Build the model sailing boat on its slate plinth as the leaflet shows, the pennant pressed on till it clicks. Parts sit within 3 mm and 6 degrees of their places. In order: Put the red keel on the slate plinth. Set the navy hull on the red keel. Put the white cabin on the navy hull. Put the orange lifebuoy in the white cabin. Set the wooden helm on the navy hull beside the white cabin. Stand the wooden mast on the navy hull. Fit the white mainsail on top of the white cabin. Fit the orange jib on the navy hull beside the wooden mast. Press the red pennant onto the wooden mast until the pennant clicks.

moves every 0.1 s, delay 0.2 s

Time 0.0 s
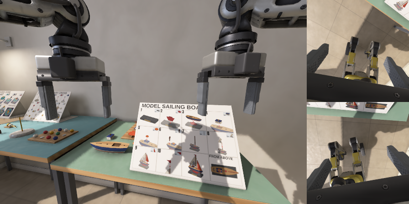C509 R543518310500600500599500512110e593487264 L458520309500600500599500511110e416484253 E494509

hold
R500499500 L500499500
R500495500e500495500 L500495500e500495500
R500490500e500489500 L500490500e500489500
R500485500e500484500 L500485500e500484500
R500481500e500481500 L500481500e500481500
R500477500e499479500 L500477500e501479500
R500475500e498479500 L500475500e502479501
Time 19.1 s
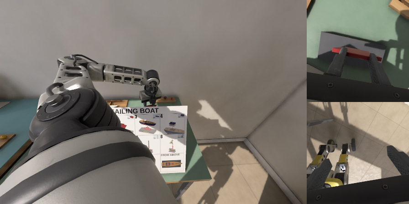C539 R600549213500600500568500427110e587505142 L494608368490597524593500537043e431537339 E557539

L500508499
hold
hold
hold
L501502498
L502505495
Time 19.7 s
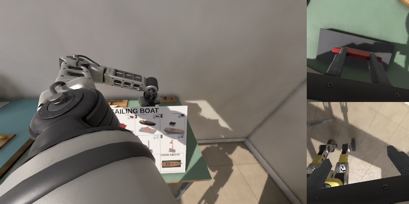C539 R600549213500600500568500427110e588505142 L493614366491597524593500537043e431537339 E557539

L502507495
L502507496
L501506497
L500505499
L500505500
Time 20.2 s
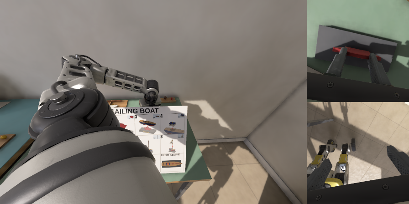C539 R600549213500600500568500427110e587505142 L494617364490597524593500537043e433537340 E557539

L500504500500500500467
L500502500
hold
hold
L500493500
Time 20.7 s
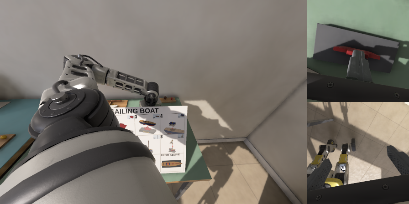C539 R600549213500600500568500427110e587505142 L494619364490597524593500537000e434537340 E557539

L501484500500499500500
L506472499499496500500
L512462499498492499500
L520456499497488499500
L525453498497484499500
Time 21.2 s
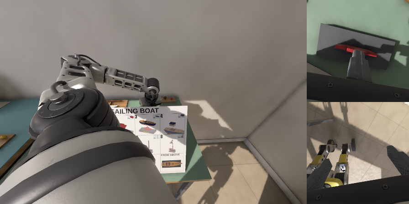C539 R600549213500600500568500427110e588505142 L496610364490597522591500541000e433537340 E557539

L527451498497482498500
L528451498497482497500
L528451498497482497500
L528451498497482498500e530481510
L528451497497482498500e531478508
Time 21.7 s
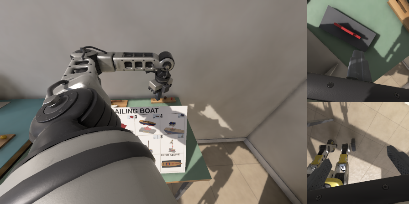C539 R600549213500600500568500427110e587505142 L508586363488598514576499565000e443532345 E557539

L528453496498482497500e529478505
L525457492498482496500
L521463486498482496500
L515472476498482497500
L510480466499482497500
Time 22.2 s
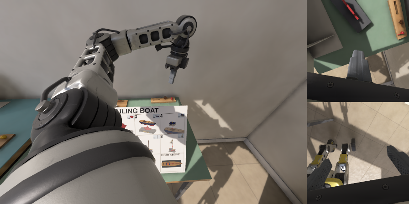C539 R600549213500600500568500427110e587505142 L523559360491599506549500587000e458521349 E557539

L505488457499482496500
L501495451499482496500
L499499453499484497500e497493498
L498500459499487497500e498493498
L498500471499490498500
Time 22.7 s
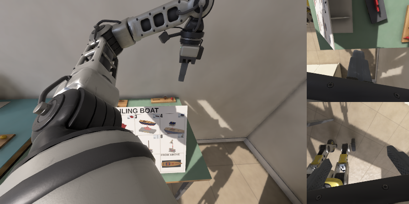C539 R600549213500600500568500427110e587504142 L528549338497600501514499599000e462516348 E557539

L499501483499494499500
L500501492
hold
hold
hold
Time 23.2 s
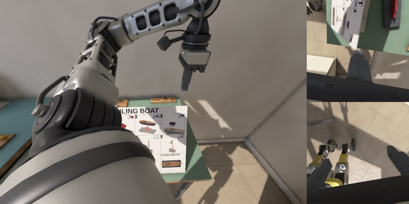C539 R600549213500600500568500427110e587505142 L527549326499600500502500600000e462515348 E557539

B500500503
B500500513
B500500527
R500500501 L499500501500499499500 B500500541
B500500552
R500500501 L499500501500500500500 B500500561
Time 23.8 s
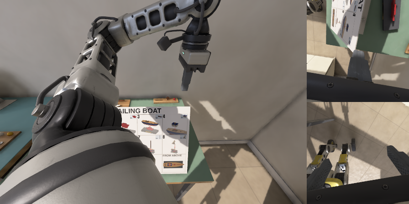C539 R600550213500600500568500427110e587505142 L527549326499600500502500600000e461515348 E557539

B500500568
B500500572
B500500572
B500500570
R500500500 B500500564
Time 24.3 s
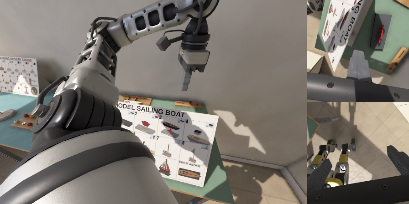C539 R600550213500600500568500427110e588504143 L527549327500600500501500600000e461515348 E557539

B500500556
B500500546
B500500534
R500500499 L501500499 B500500520
hold
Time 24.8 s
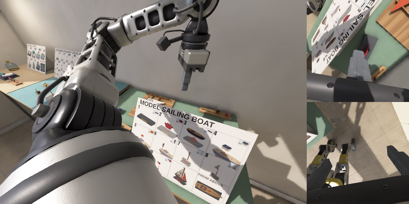C539 R600550213500600500568500427110e588504143 L527549327500600500501500600000e461515348 E557539

R500500499 L501500499
R500500499
hold
hold
L498500506500497500540
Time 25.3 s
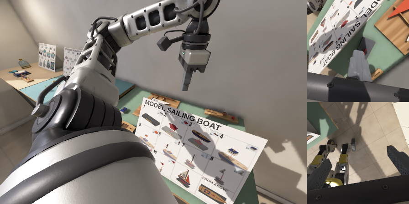C539 R600550213500600500568500427110e587505142 L527549326500600500501500600000e461515348 E557539

L495500513500493500540
L490500524500487500540
L486500535500481500540
L482500545500475500540
L480501551500472500518
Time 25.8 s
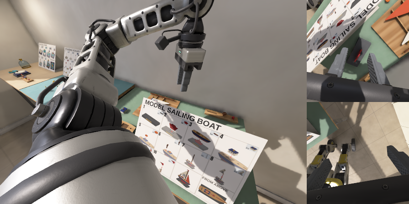C539 R600550213500600500568500427110e587505142 L525549332500600500490500600040e458517348 E557539

L479501554500471500500
L479500554501470501500
L478501551501470501500
L478504546501470500500
L476509537501470500500
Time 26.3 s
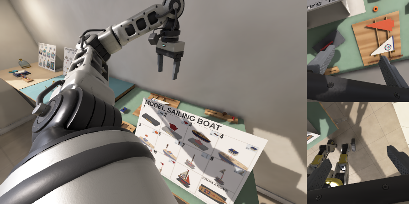C539 R600549213500600500568500427110e588505142 L514550360500600499442501581088e449523347 E557539

L475514528501470500500
L473519517501471500500
L471525506500471501500
L470531495500470501500
L469535487501470500500
